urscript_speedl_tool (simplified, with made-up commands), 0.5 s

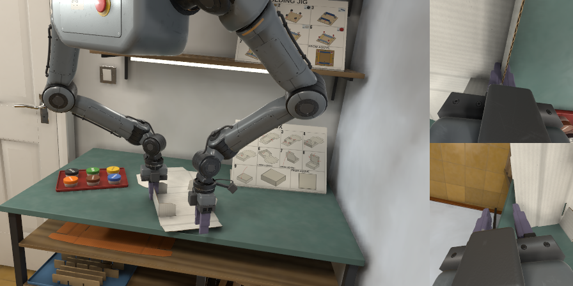R 4 557 918, 0 100 0, -30 0 96, 44. L -189 589 1156, 0 100 0, -96 0 -30, 6. Base. Camera 603, 2 30 96, 100 -8 0

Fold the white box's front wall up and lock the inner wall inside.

right: speedl(in_tool([0.001, -0.012, 0.054, 0.00, 0.00, 0.00]), a=5)
right: rq_move(135)
left: speedl(in_tool([0.000, 0.000, 0.000, 0.00, 0.00, 0.00]), a=5)
left: rq_move(242)
set_base([0.000, 0.000, 0.000])
